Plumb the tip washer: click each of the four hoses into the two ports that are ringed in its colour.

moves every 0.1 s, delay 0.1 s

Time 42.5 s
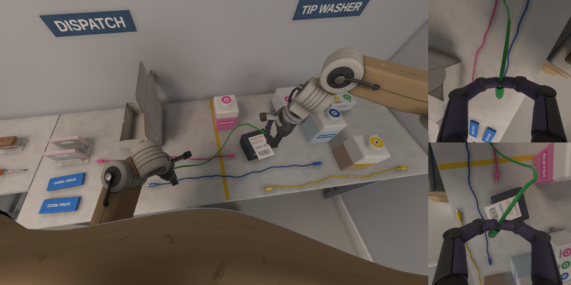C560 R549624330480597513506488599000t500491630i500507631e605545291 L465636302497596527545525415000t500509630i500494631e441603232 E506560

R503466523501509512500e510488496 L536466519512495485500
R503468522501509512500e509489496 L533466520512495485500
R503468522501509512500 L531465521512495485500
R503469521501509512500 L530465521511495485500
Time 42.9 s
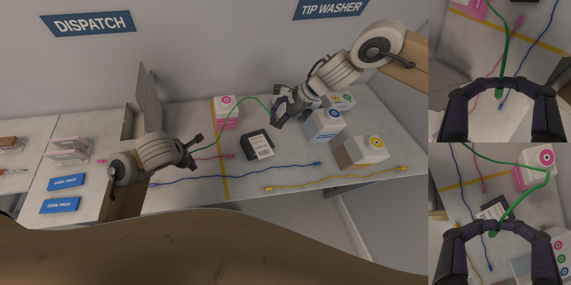C560 R551610340465592518522490597000t500491630i500507631e610540289 L481622311513589543558529424000t500510630i500494631e445603239 E506560

R504468521501509512500 L529464520511496484500
R505468521502509512500 L528463521511496483500
R504468521502509511500 L527462521510497483500t500490494i500515490
R504467521502509512500 L527460521510498483500
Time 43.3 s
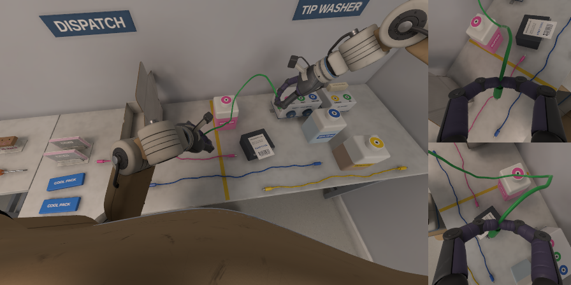C560 R552595351451584525537494593000t500491630i500507631e613537287 L495605322530574560570525433000t500510630i500494631e446602252 E506560

R504467520502509512500 L527459521510499483500t500491495i500514491
R505468519502508512500 L526459520509500483500t500489493i500517489
R505467519502508512500 L525458519508501483500t500488492i500519487
R504467518502509512500 L525457518507502483500t500486490i500522484
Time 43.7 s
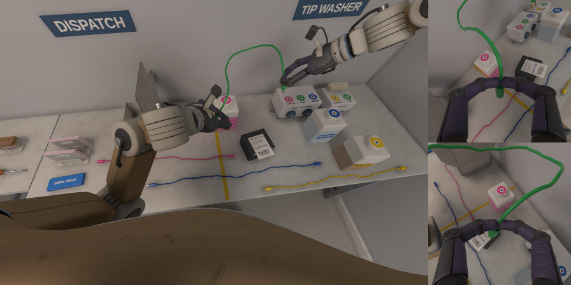C560 R554583359442575533548499588000t500491630i500507631e614535286 L506590330543559568576517437000t500509630i500494631e444599264 E506560

R504468517502509512500 L524456518506504483500t500484489i500524482
R504468515501508512500 L523455517505505483500t500483487i500526479
R503469513501507511500 L519459514504505485500t500482486i500527477e509487519
R502474510501506509500 L515465510503505489500e515490512
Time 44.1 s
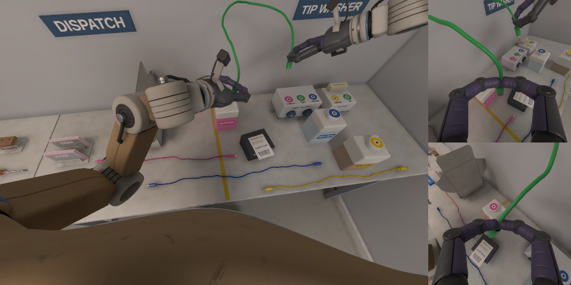C560 R557568368434562542559508580000t500491630i500507631e614533286 L519569339560539570575502434000t500509630i500494630e444591279 E506560

R501481507501504507500 L510474506502505492500t500483487i500526479e516492505
R500485504501503505500 L506480504501503494500t500486491i500521485e513493504
R498492501 L501489502501502497500t500490493i500516489e507496503
R498496499 Lt500491495i500514491e501498502
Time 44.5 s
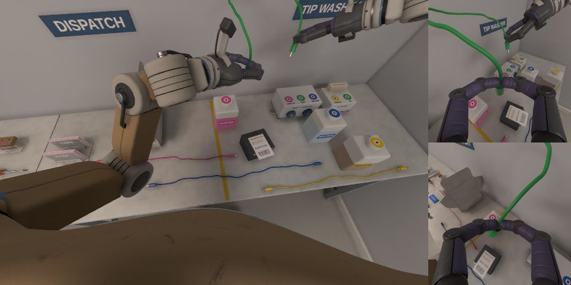C560 R557561372431555546562513577000t500491630i500507631e614532286 L523560342567531567572496430000t500509630i500494631e449589280 E506560

L498498499
hold
hold
hold
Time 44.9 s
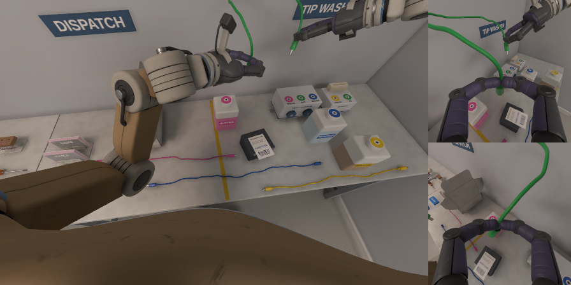C560 R557560372431555547563513577000t500491630i500507631e614532286 L524559343568530567571496430000t500509630i500494631e450589280 E506560

hold
R497499498 L497498498
R496498498 L495498498
R496498498
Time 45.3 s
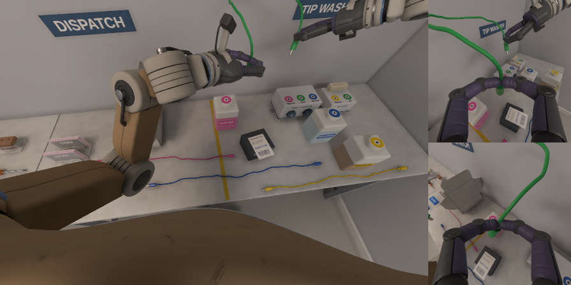C560 R557561372431555547563513577000t500491630i500507631e614532286 L523559343568530567571496430000t500509630i500494631e450589280 E506560

hold
hold
hold
Le495497506
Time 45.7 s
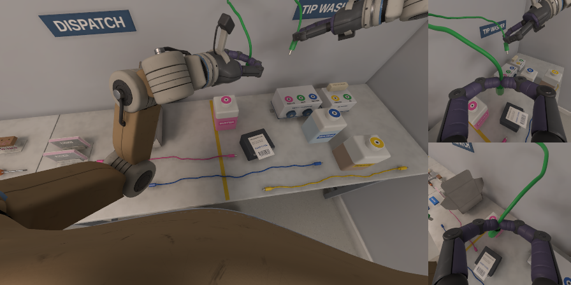C560 R557561372431555547563513577000t500491630i500507631e614532286 L523559343568530567571496430000t500509630i500494631e451589280 E506560

Le488494513
L498498499e485493516
Le490494510
hold
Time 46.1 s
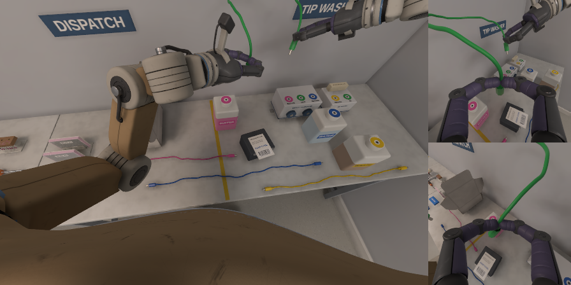C560 R557560372431555547563513577000t500491630i500507631e614532286 L523559343568530567571496430000t500509630i500494631e446587284 E506560

hold
hold
hold
hold
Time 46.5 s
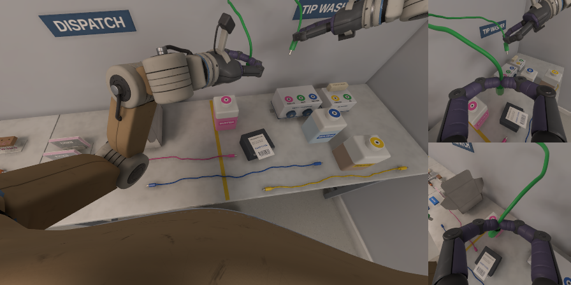C560 R557561372431555547563513577000t500491630i500507631e614532286 L523559343568530567571496430000t500509630i500494631e446587284 E506560

B501497500
B502490501
B503481503
B505472504
